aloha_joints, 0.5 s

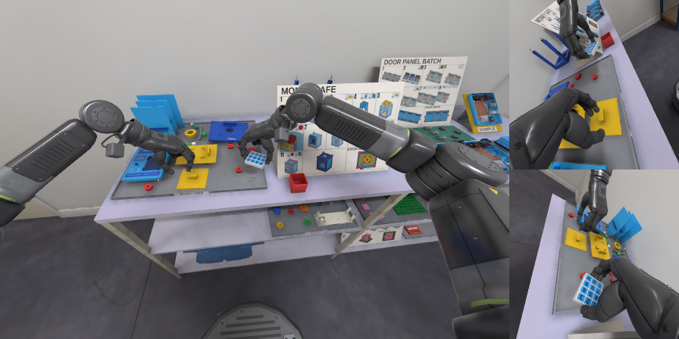R joints 93 33 -75 92 88 -64 -6, 553 -43 101, 1 0 -100, 46 89 1, 55, tips 16 10 124, 24 80 125, 6 81 125, -10 43 56, -22 41 51. L joints 81 50 -61 91 98 -73 -33, 543 200 75, -1 0 -100, -36 93 0, 34, tips 15 -22 124, 24 -71 125, 6 -71 125, -10 -40 66, -21 -39 60. Torso joints 188. Base. Head -4 38. Camera 157 -6 471, 68 -6 -73, -7 -100 1
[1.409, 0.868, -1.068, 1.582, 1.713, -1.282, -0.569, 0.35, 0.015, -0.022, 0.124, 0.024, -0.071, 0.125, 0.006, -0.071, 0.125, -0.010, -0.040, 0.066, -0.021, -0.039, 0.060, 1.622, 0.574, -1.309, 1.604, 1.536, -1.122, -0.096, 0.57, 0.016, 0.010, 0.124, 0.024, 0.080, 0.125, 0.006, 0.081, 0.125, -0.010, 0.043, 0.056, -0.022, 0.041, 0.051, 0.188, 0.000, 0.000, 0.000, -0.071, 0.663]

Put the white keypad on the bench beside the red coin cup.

[1.501, 0.572, -1.223, 1.729, 1.051, -1.279, 0.610, 0.35, 0.015, -0.022, 0.124, 0.024, -0.071, 0.125, 0.006, -0.071, 0.125, -0.010, -0.040, 0.066, -0.021, -0.039, 0.060, 1.542, 0.980, -1.217, 1.901, 1.668, -1.146, -0.193, 0.42, 0.017, 0.026, 0.123, 0.023, 0.072, 0.124, 0.006, 0.074, 0.124, -0.010, 0.043, 0.056, -0.021, 0.041, 0.052, 0.188, 0.000, 0.000, 0.000, -0.069, 0.661]
